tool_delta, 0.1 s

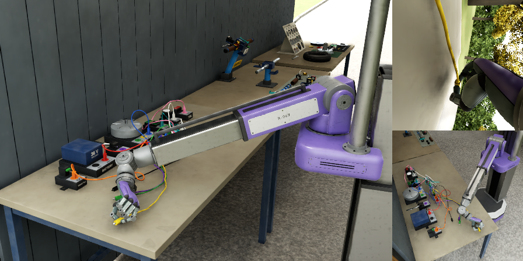R -245 781 1162, -49 59 -65, 76 -7 -64, 0, tips 18 34 104, 19 61 105, 7 32 74, -8 29 67, -17 31 59. Base. Camera 805, 0 37 93, 100 -1 0

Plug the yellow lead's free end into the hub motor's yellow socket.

R499500499t500505496i500494496m500501501r500500499l501500502 B500500500
